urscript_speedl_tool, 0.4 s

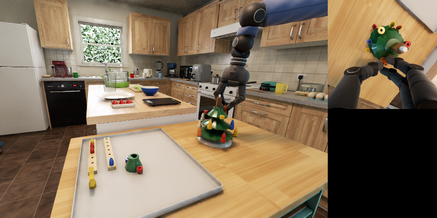R 290 157 667, -10 99 2, -82 -9 57, 0, tips 0 -8 174, 15 17 178, -15 3 175. Base. Camera 318, 1 26 97, 100 -3 0

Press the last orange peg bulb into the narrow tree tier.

speedl(in_tool([0.000, 0.007, -0.017, 0.00, 0.00, 0.00]), a=5)
rq_move(234)
set_thumb([0.000, -0.030, 0.004])
set_index([0.000, 0.022, 0.001])
set_middle([0.000, 0.029, 0.005])
set_base([0.000, 0.000, 0.000])
